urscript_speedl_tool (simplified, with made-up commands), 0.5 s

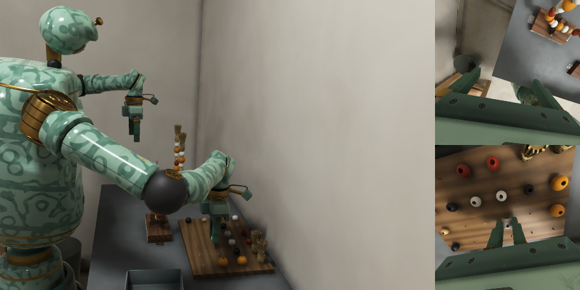R 22 536 1020, 0 100 0, 23 0 -97, 19. L -305 369 1493, 0 100 -1, 36 -1 -93, 110. Base. Camera 583, 1 25 97, 100 -6 0

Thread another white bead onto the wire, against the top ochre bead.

right: speedl(in_tool([-0.092, -0.049, -0.206, 0.00, 0.00, 0.00]), a=5)
right: rq_move(255)
left: speedl(in_tool([0.000, 0.000, 0.000, 0.00, 0.00, 0.00]), a=5)
left: rq_move(0)
set_base([0.000, 0.000, 0.000])
